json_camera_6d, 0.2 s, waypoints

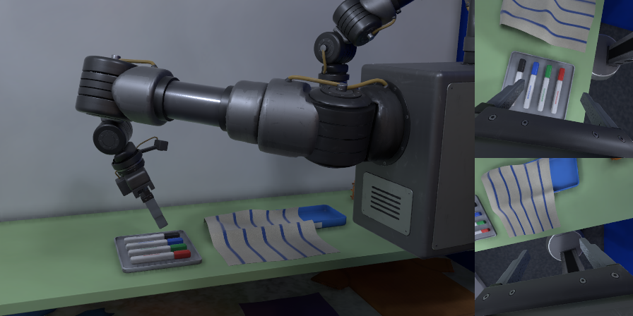R 215 -43 1274, -2 97 23, 95 -6 31, 97. L -184 126 1250, 40 85 34, 31 22 -92, 110. Base. Camera 524, 1 -97 -23
{"right": {"position": [0.215, -0.043, 1.274], "rotation": [-0.310, -0.221, 0.925, 0.950, -0.056, 0.306], "gripper": 0.097}, "left": {"position": [-0.184, 0.126, 1.250], "rotation": [0.864, -0.472, 0.173, 0.308, 0.224, -0.925], "gripper": 0.110}, "base": [0.000, 0.000, 0.000]}

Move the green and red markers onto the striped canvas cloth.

{"right": {"position": [0.215, -0.027, 1.278], "rotation": [0.054, -0.211, 0.976, 0.997, 0.057, -0.043], "gripper": 0.069}, "left": {"position": [-0.184, 0.126, 1.250], "rotation": [0.864, -0.472, 0.174, 0.308, 0.224, -0.925], "gripper": 0.110}, "base": [0.000, 0.000, 0.000]}
